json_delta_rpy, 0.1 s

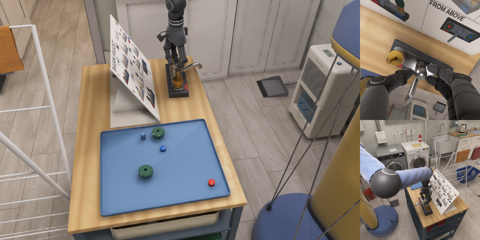R 513 -600 102, 0 -1 -100, 16 -99 1, 32, tips 0 -28 176, 15 26 178, -15 27 178. Camera 881 475 837, -25 -68 -69, -94 34 0

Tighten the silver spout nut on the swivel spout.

{"arm": {"grip": 0.17, "thumb": {"thumb_x": 0.0, "thumb_y": 4.3, "thumb_z": 0.1}, "index": {"index_x": 0.0, "index_y": -3.3, "index_z": 0.1}, "middle": {"middle_x": 0.0, "middle_y": -3.6, "middle_z": 0.1}}}
